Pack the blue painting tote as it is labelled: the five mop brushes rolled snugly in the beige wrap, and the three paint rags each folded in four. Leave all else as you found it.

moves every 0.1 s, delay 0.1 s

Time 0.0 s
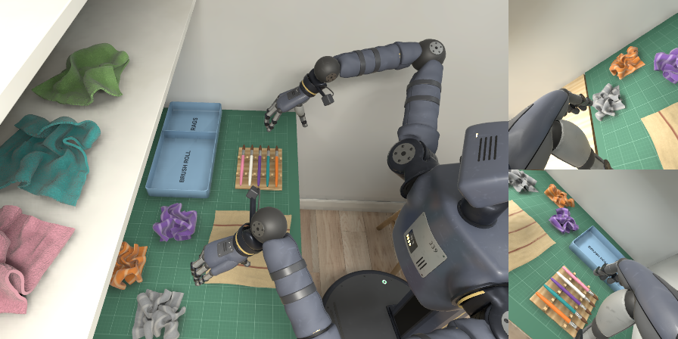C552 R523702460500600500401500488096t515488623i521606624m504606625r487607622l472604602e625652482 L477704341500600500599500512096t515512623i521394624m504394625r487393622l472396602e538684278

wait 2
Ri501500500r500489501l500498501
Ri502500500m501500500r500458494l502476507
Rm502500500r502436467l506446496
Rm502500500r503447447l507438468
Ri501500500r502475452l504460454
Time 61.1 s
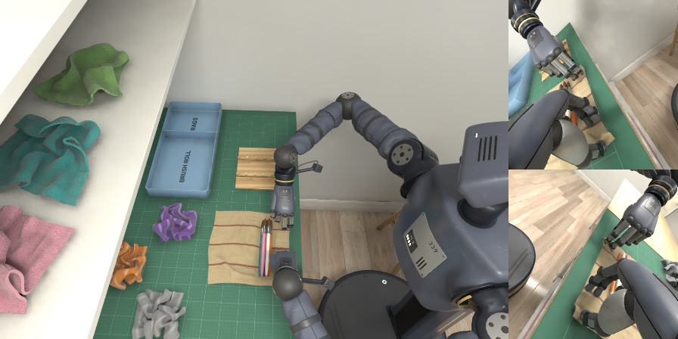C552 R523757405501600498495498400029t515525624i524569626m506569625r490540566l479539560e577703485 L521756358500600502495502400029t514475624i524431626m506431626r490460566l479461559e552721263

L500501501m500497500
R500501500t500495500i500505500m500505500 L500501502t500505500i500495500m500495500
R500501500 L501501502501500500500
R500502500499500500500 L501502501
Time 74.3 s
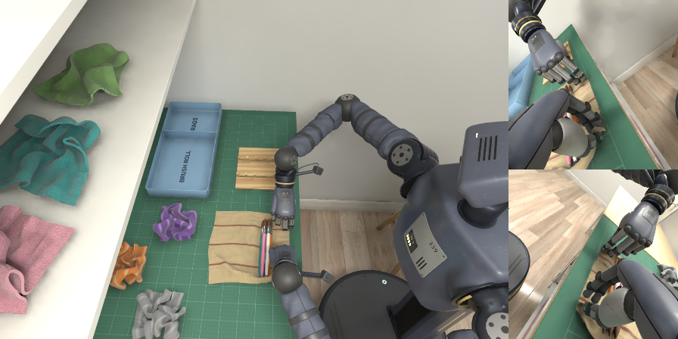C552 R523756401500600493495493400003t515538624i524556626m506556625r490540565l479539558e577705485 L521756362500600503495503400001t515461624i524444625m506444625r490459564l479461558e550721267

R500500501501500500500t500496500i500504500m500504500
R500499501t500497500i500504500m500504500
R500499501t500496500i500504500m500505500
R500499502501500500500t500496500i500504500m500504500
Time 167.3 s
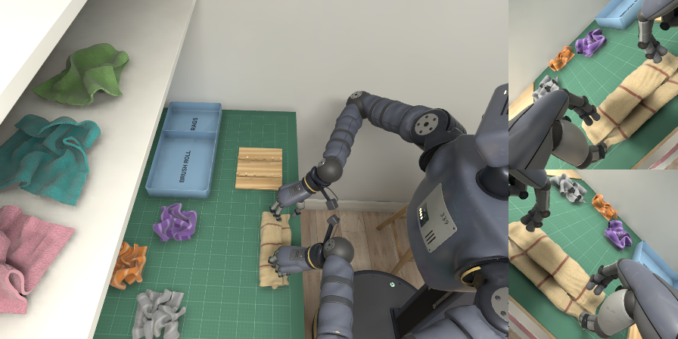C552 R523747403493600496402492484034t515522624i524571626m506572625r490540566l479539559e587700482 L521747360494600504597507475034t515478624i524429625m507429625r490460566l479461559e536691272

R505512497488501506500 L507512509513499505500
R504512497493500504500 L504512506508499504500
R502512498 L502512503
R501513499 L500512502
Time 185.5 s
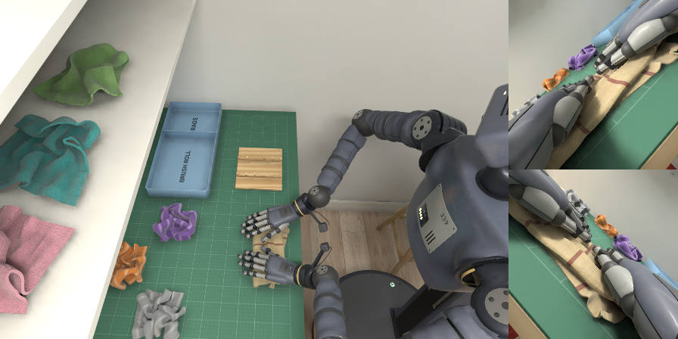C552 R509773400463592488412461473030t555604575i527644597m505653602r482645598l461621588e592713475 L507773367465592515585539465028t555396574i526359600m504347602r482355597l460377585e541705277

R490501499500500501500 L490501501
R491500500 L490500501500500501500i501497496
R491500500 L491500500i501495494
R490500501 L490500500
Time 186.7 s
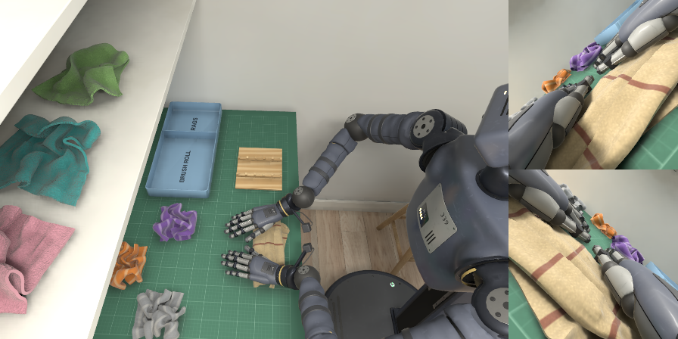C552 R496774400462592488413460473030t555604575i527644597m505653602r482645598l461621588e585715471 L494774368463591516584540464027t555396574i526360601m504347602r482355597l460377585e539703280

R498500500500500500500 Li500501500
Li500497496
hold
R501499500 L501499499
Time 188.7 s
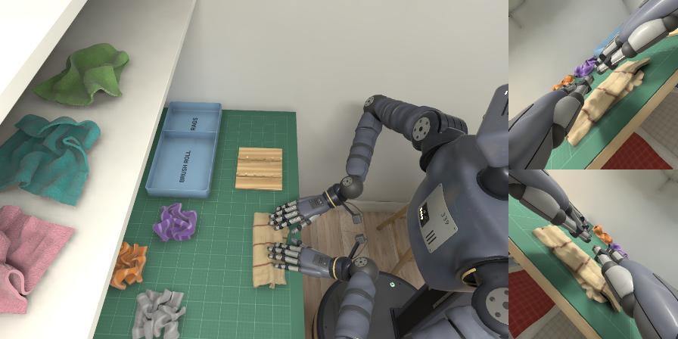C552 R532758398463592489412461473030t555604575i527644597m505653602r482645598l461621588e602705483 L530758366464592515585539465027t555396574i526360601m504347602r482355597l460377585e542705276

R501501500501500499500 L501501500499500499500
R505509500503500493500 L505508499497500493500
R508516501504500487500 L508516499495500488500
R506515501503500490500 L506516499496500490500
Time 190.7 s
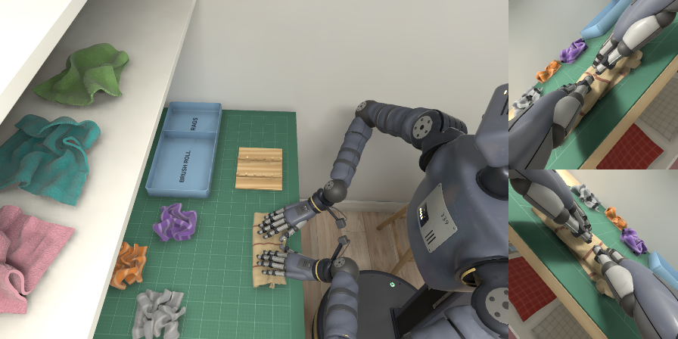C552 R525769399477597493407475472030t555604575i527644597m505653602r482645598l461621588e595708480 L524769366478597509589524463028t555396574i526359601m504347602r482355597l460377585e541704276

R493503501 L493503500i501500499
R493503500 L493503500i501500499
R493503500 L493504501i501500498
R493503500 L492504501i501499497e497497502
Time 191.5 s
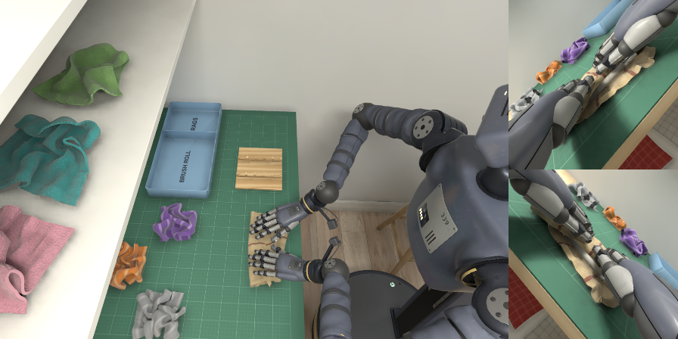C552 R519770399475597492408474472031t555604575i527644596m505655599r482646597l461621588e592709478 L517770366476597510589525463030t555396574i527357596m504345600r482355597l460377585e540703276

R492503501m499496505r500499501 L492502501i500498497m500503503
Rm499496505 Li499501503
R499502500i499498502m500496504 L498500500i499502505m500503503
Rm500496504
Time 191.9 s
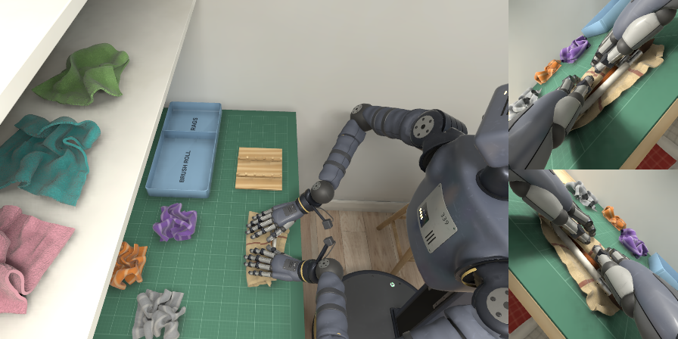C552 R515771400475597492408474472031t555604575i527645595m504654601r482645597l461621588e591709477 L514771366477597509589525463030t555396574i527354592m504346601r482355597l460377585e540702277

Rr500499501 Li500502504
Ri500498502l500499501
Rr500499501l499502497 Li500502503m500501502
L500501500
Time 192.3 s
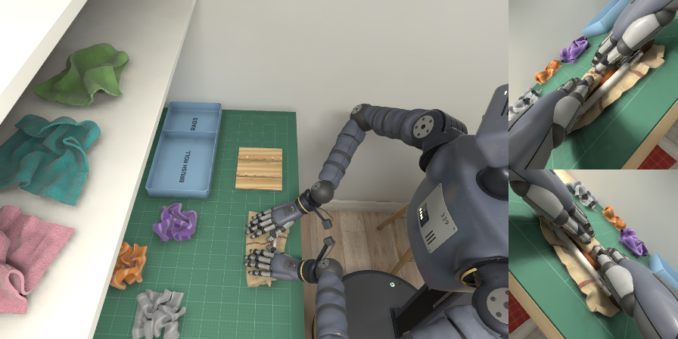C552 R515770399475597492408474472030t555604575i527644596m504653602r482645597l461621588e591709477 L514771366477597509589525463029t555396574i527356595m504348602r482355597l460377585e539702276

Rm501497504 Li499502503
Ri500498502r500499501
Lm501501501
Ri500498503l500502497
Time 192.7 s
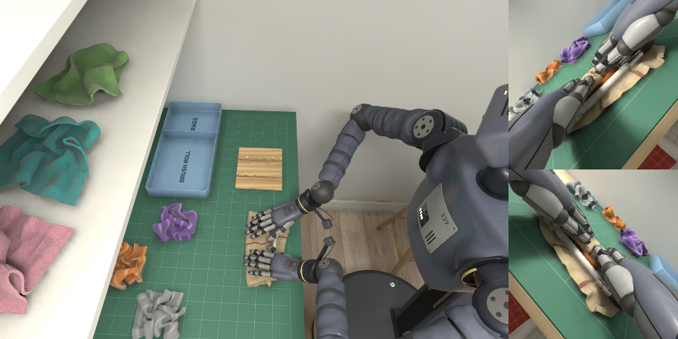C552 R515770399475597492408474472030t555604575i527643596m504653602r482645597l460621588e591709477 L514771366477597509589525463029t555396574i527356596m504347603r482355597l460377585e540702276

hold
Lm500500501
Li500502502
hold
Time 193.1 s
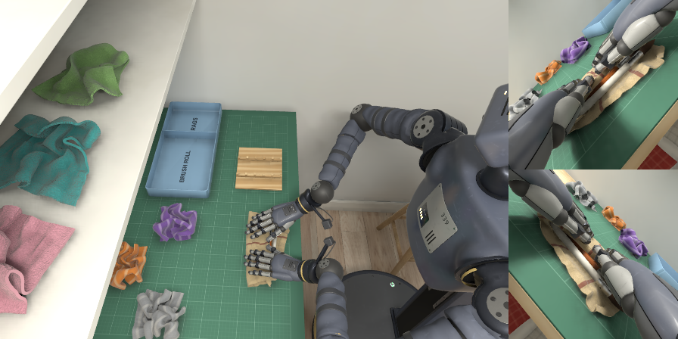C552 R515770399475597492408474472030t555604575i527643597m504653602r482644598l461620589e591709477 L514771366477597510589525463029t555396574i527356597m504347602r482355597l460377585e540702276

Lm501500500
Ri500499502 Li500502502m500501501
Rm501497503r500500501
Rr500501500
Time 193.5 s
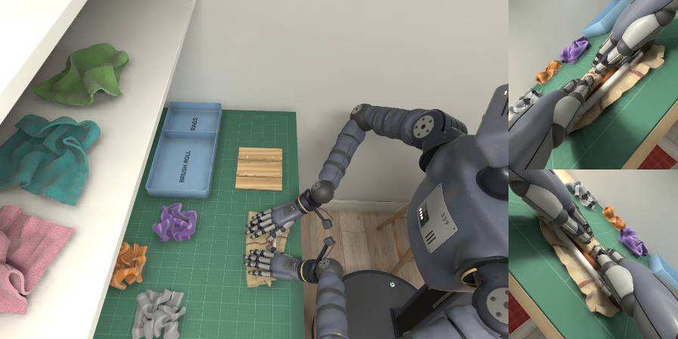C552 R515770399475597492408474472030t555604575i527643597m504653602r482644598l461620589e591709477 L514771366477597509589525463030t555396574i527356597m504346601r482355597l460377585e540702276

hold
R501498500r500501499 L500497500m500502501
R502493500i500498501m501497503r500501498 L501491500
R503488500i500499500 L502487500m500501500
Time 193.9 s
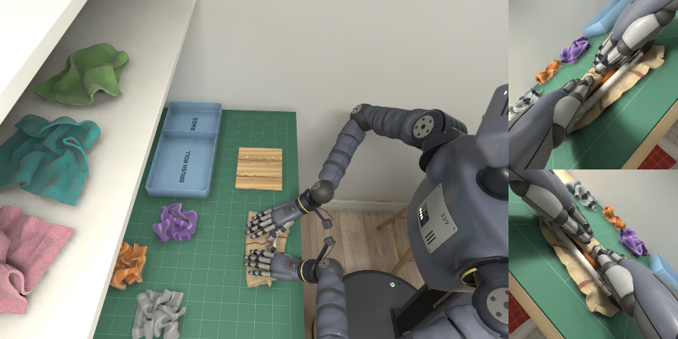C552 R515770399476597492408474472029t555604575i527643598m505653603r482645597l461620589e591709477 L514770366477597509589525463029t555396574i527357597m504347602r482355597l460377585e539702276

R504486500i500501498m500501499 L504486500i500499499m500499499
R507484500501499497500m499503497r500501498e495488506 L508485499499500497500e495490499
R512483500502500494500e492485506 L513483499498500494500e493486500
R516482499503500492500e494487505 L516482499497500492500i500499499
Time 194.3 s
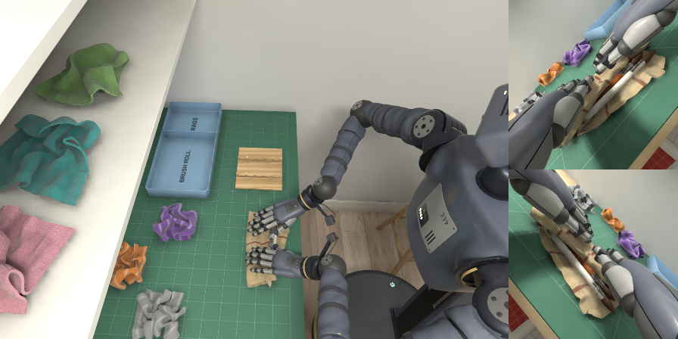C552 R517764400478597493407477471028t555604575i527643597m505652604r483643600l461620589e590706479 L516764366479597509590523463028t555396574i527357598m504347602r482355597l460377585e538699275

R519482500503500491500e496489504 L519482499496500491500
R521482500503500490500r500503497e495489504 L520482499496500491500
R520483499503500491500 L520483499496500491500
R514488499502500494500 L514488500497500494500
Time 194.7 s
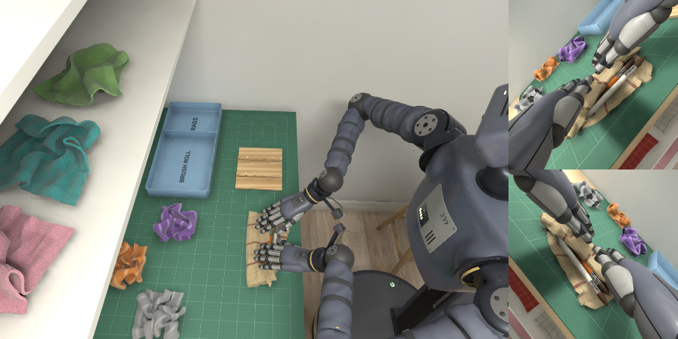C552 R526757400491600497405490471029t555604575i527643597m504653602r483643600l461620589e588701481 L524757365491600504592510462029t555396574i527356597m504347602r482355597l460377585e536693276

R506495500501500497500r500502497 L506495500
Rr500501499
Rr499500500
Rr500499501
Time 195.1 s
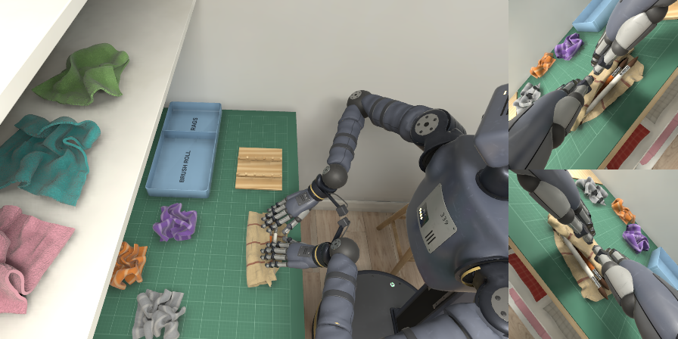C552 R530754400496600499404496471029t555604575i527643597m504653602r483646596l461620588e587699482 L528754365497600501592504462029t555396574i527356597m504347602r482355597l460377585e535692277

hold
R500502499 L501502500
R501508499500500501500 L504507500501500501500
R502514500499500502500 L507513500
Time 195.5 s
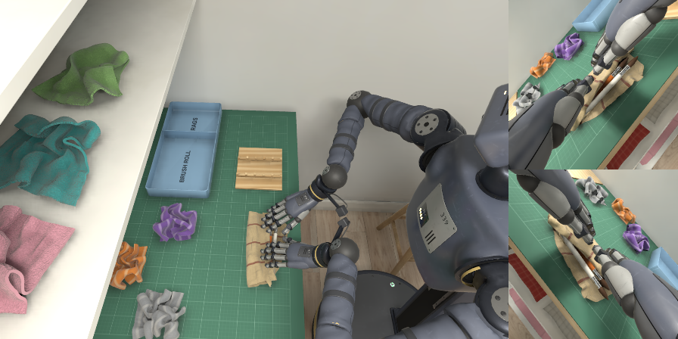C552 R530754399496600499404496471029t555604575i527643597m504653602r482645597l461620588e587699482 L528754365496600501592504462029t555396574i527356597m504347602r482355597l460377585e535692277

R502516500499500502500 L509515499501500502500
R502515501 L508514500
R501511500500500501500 L505510500
R500508500 L502508500500500501500
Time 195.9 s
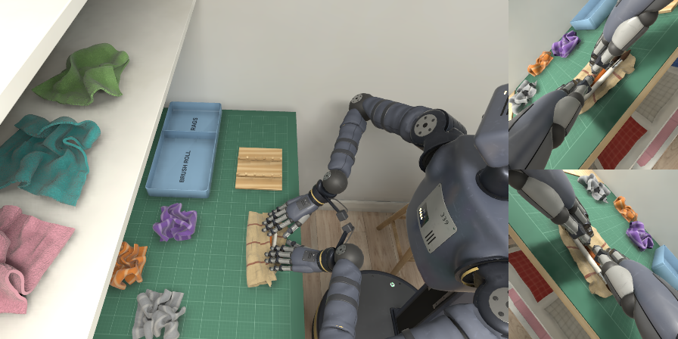C552 R530761399494600498405494471029t555604575i527643597m504653602r482645597l461620588e589702481 L532760365494600503592506462029t555396574i527356597m504347602r482355597l460377585e537697277

R500507500 L501507500
R500506500 L501506500
R500505499 L500505500
R500505499 L500505500
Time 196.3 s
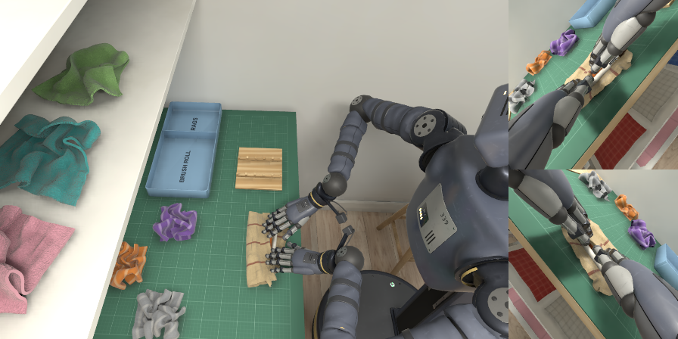C552 R530764399493600498405493471029t555604575i527643597m504653602r482645597l461620588e590703481 L532763365493600503592507462029t555396574i527356597m504347602r482355597l460377585e538699277

R500503500
hold
hold
R499500500 L499500500e498497501
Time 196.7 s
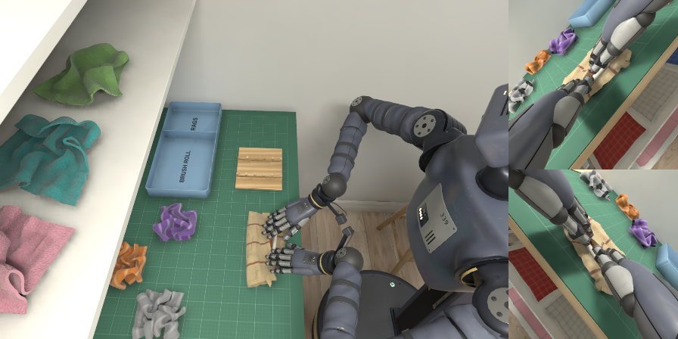C552 R530765399493600498405493471029t555604575i527643597m504653602r482645597l461620588e590704481 L532764365493600503592507462029t555396574i527356597m504347602r482355597l460377585e538700277

R498501500 L498501500
R497501500 L496502500
R496500500 L495502500
R494500500 L494501499
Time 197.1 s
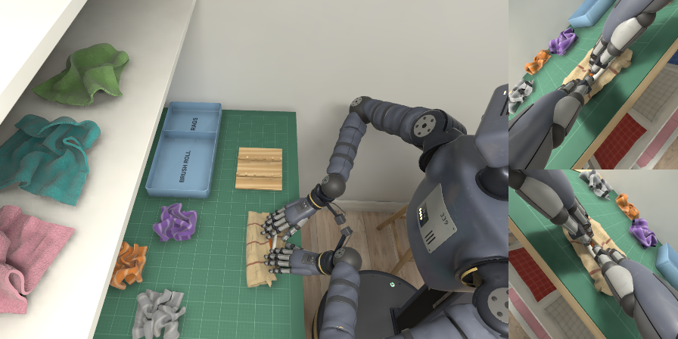C552 R529765399493600498405493471029t555604575i527643597m504653602r482645597l461620588e589704480 L531765365493600503592507462029t555396574i527356597m504347602r482355597l460377585e537699278

R493500500 L493501500
R493500500 L492501500
R494501501 L492500501
R494501501 L492500500
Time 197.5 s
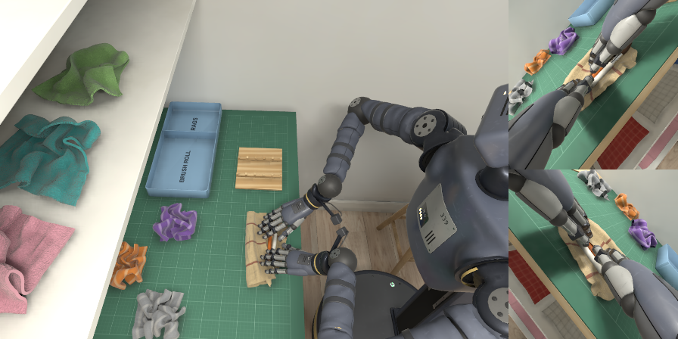C552 R526765399493600498405493471029t555604575i527643597m504653602r482645597l461620588e588704480 L528765365493600502592507462029t555396574i527356597m504347602r482355597l460377585e537698277

R493500500 L493500500
R493500500 L492500500
R494501500 L492501500
R494501500 L492501500
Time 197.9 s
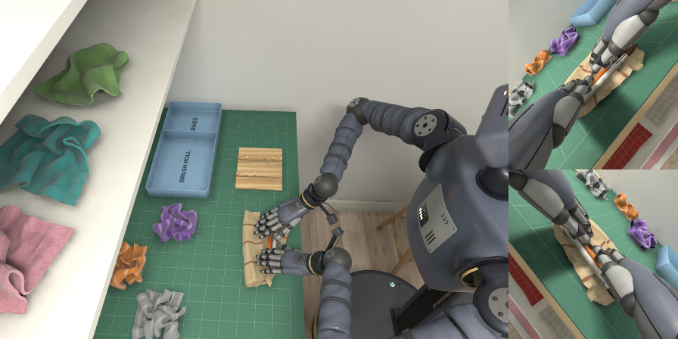C552 R524765400493600498405493471029t555604575i527643597m504653602r482645597l461620588e587704479 L524765365493600503592507462029t555396574i527356597m504347602r482355597l460377585e537698277

R494501500 L493501500e498495501
R494501500 L493501500
R494502501 L492501501
R494502501 L492501501
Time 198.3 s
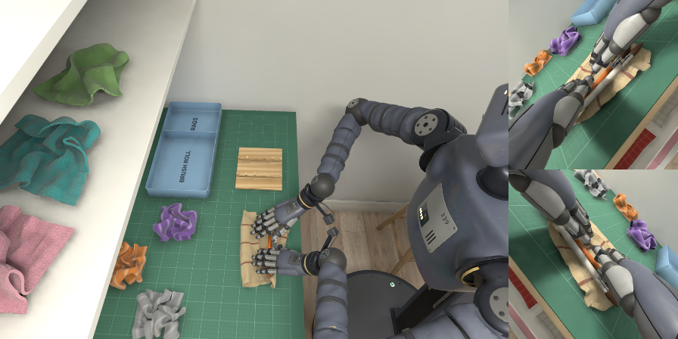C552 R521765400493600498405493471030t555604575i527643597m505654601r482645597l461620588e586704478 L521766365493600502592507462029t555396574i527356597m504347602r482355597l460377585e537696277

R493502500 L492501500
R493502500 L492502500
R494502500500500499500m499497503 L492502500m500500501
R496502500m499496504
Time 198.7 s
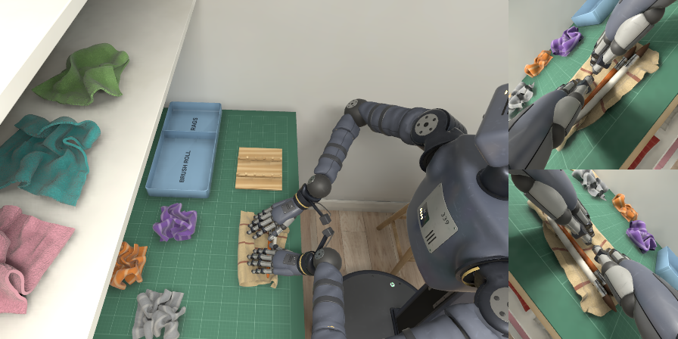C552 R518766400492600498405492471031t555604575i527643597m505656599r482645597l461620588e585705478 L518766366493600503592508462030t555396574i527356597m504346601r482355597l460377585e536696277

Rm499496505 L498502500
hold
Rm500496506 Lm500502502
Rm500495506
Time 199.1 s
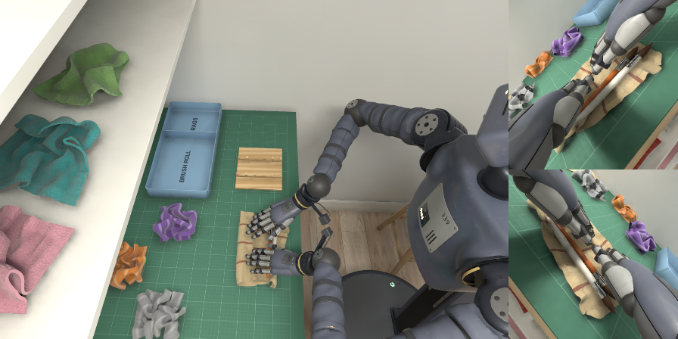C552 R518766400492600498405491470030t555604575i527643597m504655600r482645597l461621588e584705478 L517766366492600503592508462030t555396574i527356597m504345600r482355597l460377585e536696277

Lm500503503
Rm500496504
Rm499495505 Lm500504504
Rm499494506
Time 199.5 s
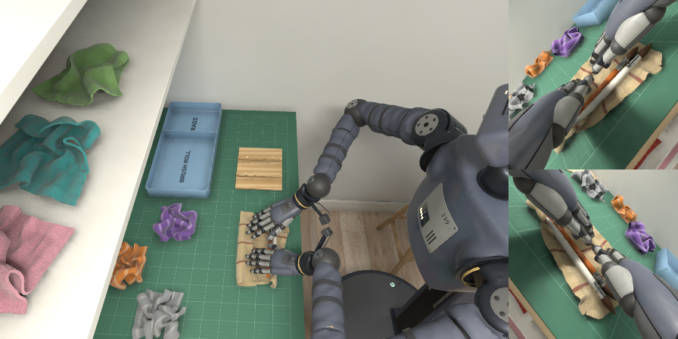C552 R518765400491600498405491470030t555604575i527643597m505655600r482645597l461621588e585705478 L517766366492600503592508462030t555396574i527356597m504345600r482355597l460377585e536696277

Lm500504504
Lm500504504
R500503501
R499502501500500497500m499495506 L499501500500500498500
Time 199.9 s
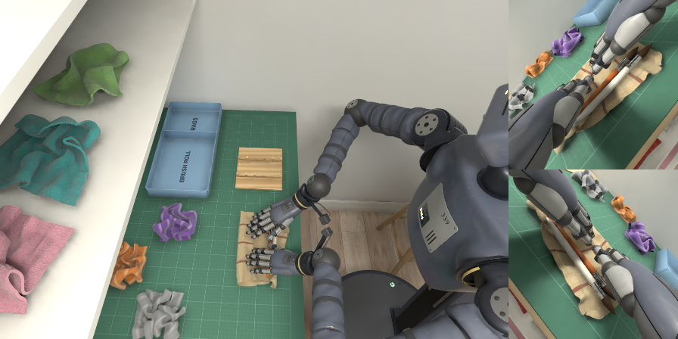C552 R518765400491600498405491470029t555604575i527643597m504654601r482645597l461621588e585705478 L517766366492600503592508462029t555396574i527356597m505346601r482355597l460377585e536696277

R496500502500500494500e490493500 L496498499500500495500m500503504
R493497502499500492500 L492496499500500492500
R492497502499501491500 L490495499501500492500m499503504
R492497502499501490500 L490495499501500492500m499504505
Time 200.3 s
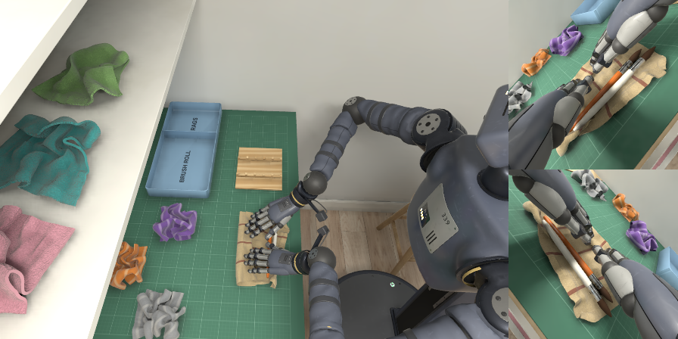C552 R516764400496600496405495470029t555604575i527643597m505653602r482645597l461621588e582703478 L515764366498600504592503462030t555396574i527356597m505346601r482355597l460377585e536694276

R493497503499500490500 L491496498500500491500
R492497503499500490500 L490496499500499491500m498504505
R491497502499501490500 L489496499500499491500e495486500
R490496501499501490500m496497503 L490496499500500490500
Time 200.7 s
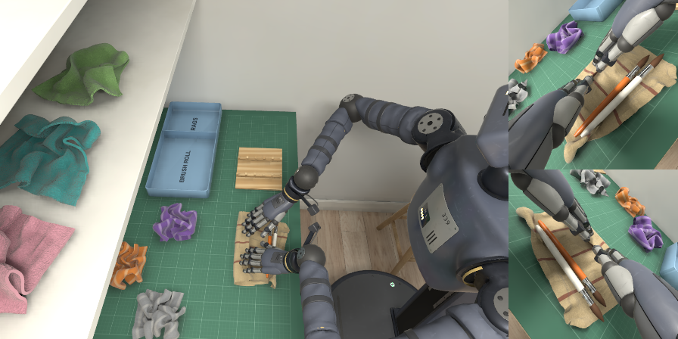C552 R514761401507600494405504470029t555604575i527643597m506652604r483645597l461621588e579700478 L512761365508600505592495462029t555396574i527356597m505347603r482355597l460377585e535690275

R492496501499501491500m497497503 L491495499501499491500m498503503
R492496501499501491500m497497503 L492495500501499492500
R491496501499501491500 L490496500500499492500
R491496501499501491500m497497502 L490497500500499491500m497502502
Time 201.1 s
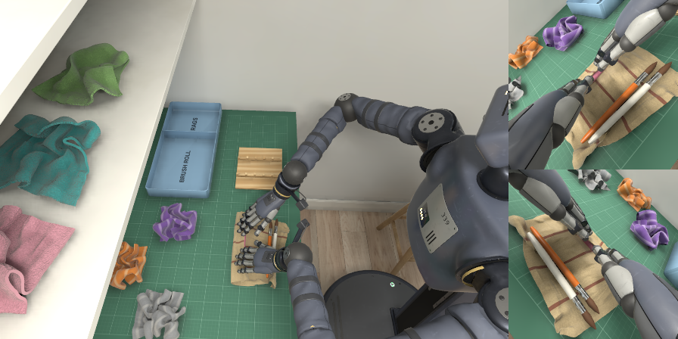C552 R510758401517598491405514470029t555604575i527643597m504652603r483645597l461621588e574698476 L509758366518598507591486462029t555396574i527356597m505348603r482355597l460377585e533686275

R491496501499501492500m498498502 L491496500500499492500m497502502
R492496500500501492500 L492496500500499493500
R492498500500501494500 L491497501500499494500m497502502
R492500500500501496500 L491500501500499495500
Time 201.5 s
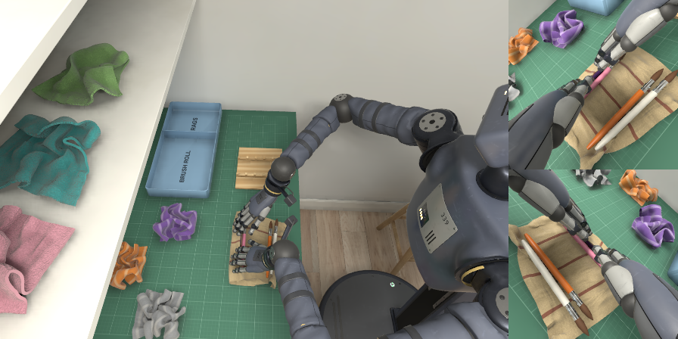C552 R507756401527596490407523471029t555604575i527643597m504652603r483645597l461621588e570696474 L505756366528596507590477462029t555396574i527356597m504347603r482355597l460377585e532683276

R492503501500500497500m498498502l500499501 L492502500
R492504501l500502497 L493504500m498502502
R493505501 L493506500
R494506501 L494506500
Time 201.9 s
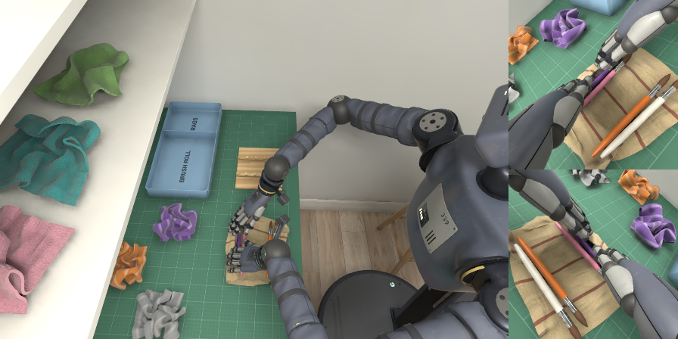C552 R503756401529595489408525471029t555604575i527643597m503653602r483645597l461620589e567696472 L502756366530595508589475463029t555396574i527356597m503347602r482355597l460377585e532683278

R493504500m501500500l499503496 L494504500m500501501
R494503499m502502499 L495503500m501499499
Rm502502498 L497501500m502498499
R499501500 Lm502498498
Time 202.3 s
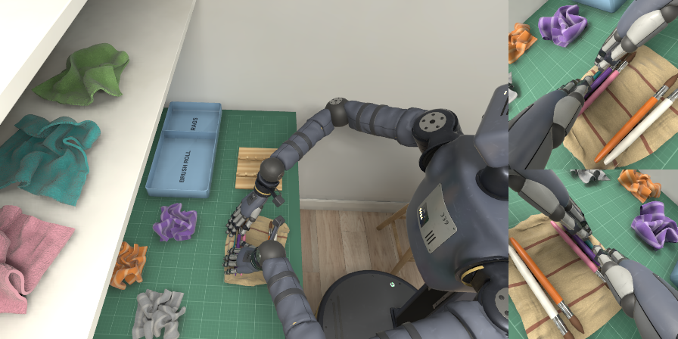C552 R501758401530595489408526471029t555604575i527643597m504653603r482645597l461621588e566697470 L500758366531595508589474463029t555396574i527356597m503348603r482355597l460377585e532684279

Rm500502498
Rm500502498 L500500500m500499498
Lm500498498
Rm500502497 Lm500498498
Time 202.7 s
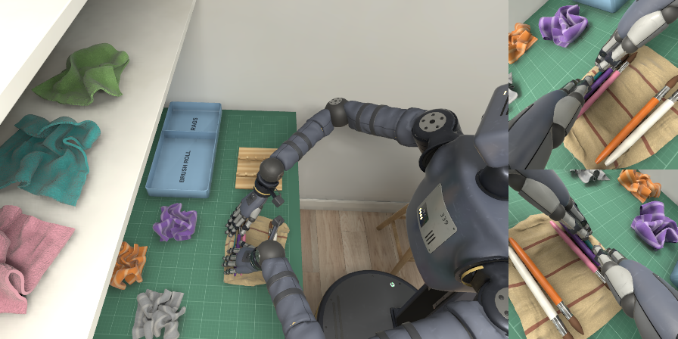C552 R501758401530595489408526471030t555604575i527643597m504654602r482645597l461621588e566697470 L499758366531595508589474463029t555396574i527356597m505348604r482355597l460377585e532684279

Lm500498497
Rm500500499 L500501500m500498498
Rm500499501
R499500500 L499501500
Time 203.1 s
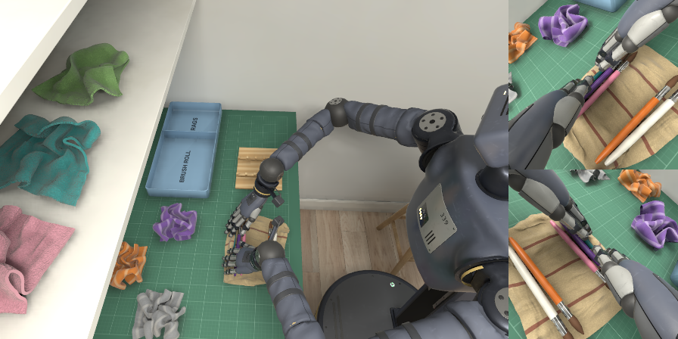C552 R501758401530595489408526471030t555604575i527643597m504655600r482645597l461621588e566697470 L499758366531595508589474463030t555396574i527356597m505346601r482355597l460377585e532684279

R498500500 Lm500500499
R496500500m500499501 L497500501m500501501
R495500500 L494500501m500502502
R494500500 L493500500e498497504
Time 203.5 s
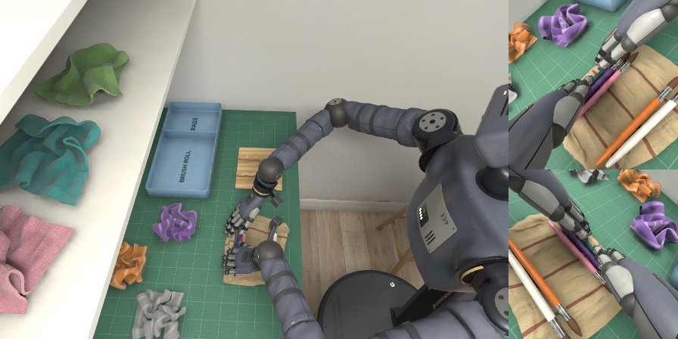C552 R500758401530595489408526471029t555604575i527643597m504653602r482645597l461621588e565697470 L498758366531595508589474463030t555396574i527356597m505345601r482355597l460377585e532685280

R493500500 L493500500
R493500500 L493500500
R494500501 L494500500
R494499501 L494500500
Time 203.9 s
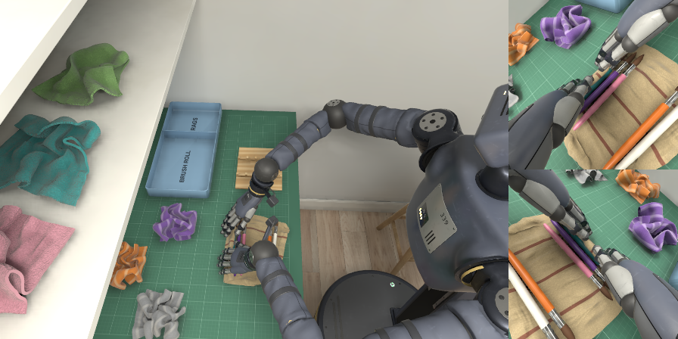C552 R497758401530595489408526471029t555604575i527643597m504653602r482645597l461621588e564698468 L495759366531595508589474463029t555396574i527356597m505347602r482355597l460377585e531684281

R493499500 L494500500
R493500500 L493500500
R494500500e496497498 L494500501
hold
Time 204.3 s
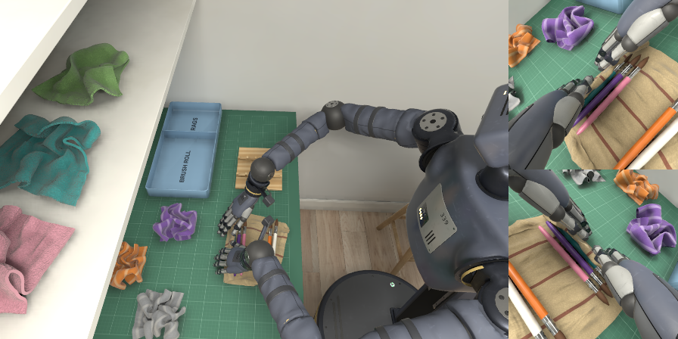C552 R494758401530595489408526471029t555604575i527643597m504653602r482645597l461621588e562698467 L492759366531595508589474463029t555396574i527356597m505347602r482355597l460377585e531684282

hold
hold
Rl500499501
Rl500502497
R500494500 L500494499
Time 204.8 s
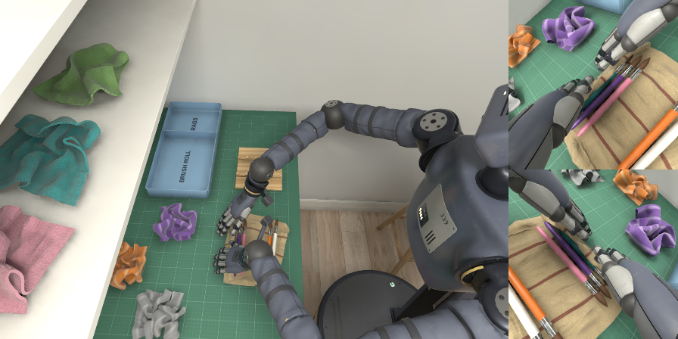C552 R493758401530595489408526471029t555604575i527643597m504653602r482645597l461620589e561697467 L492759367531595508589474463029t555396574i527356597m505347602r482355597l460377585e531684283

R500487500 L500486498
R501482499l499503496 L499482496
R503481497 L498482493
R506483493501503502500 L496482490500501503500
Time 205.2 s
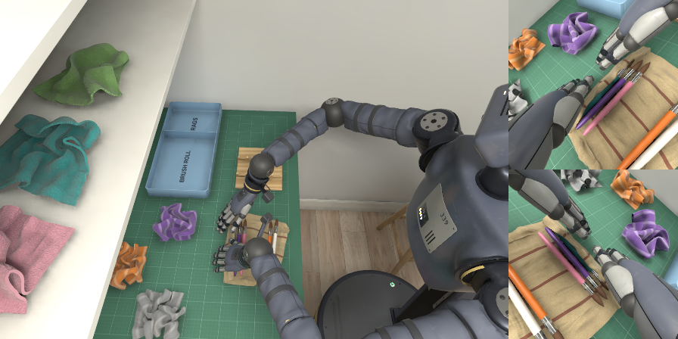C552 R494753401530595489408526471029t555604575i527643597m504653602r482645597l461621588e561695468 L492753366531595508589474463029t555396574i527356597m505347602r482355597l460377585e531682281

R509485490503507506500 L494483486499503507500e501487487
R512486486505510508500 L491484481498504509500e503484482
R515487483506510509500 L491485478498504510500
R516488481506510510500 L489485476498504511500
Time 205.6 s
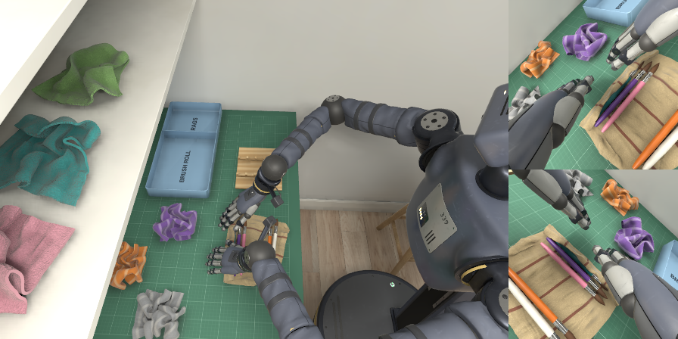C552 R498746397520598492403518483029t555604575i527643597m504653602r482645597l461621588e562694469 L488746359521598505590483460029t555396574i527356597m505347602r482355597l460377585e531676275

R516488481505511510500 L488485476498503511500
R516488481505511509500 L489486476498503511500
R516488482505511509500 L490487477498504510500
R511491487504507507500 L492490483498503507500
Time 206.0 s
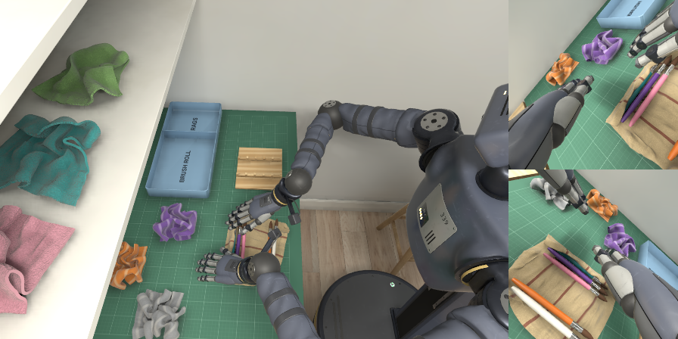C552 R504741389504600498400504500029t555604575i527643597m504653602r482645597l461621588e559696465 L483740348504600501589497455029t555396574i527356597m505347602r482355597l460377585e534673265

hold
hold
R500501501500500499500
hold
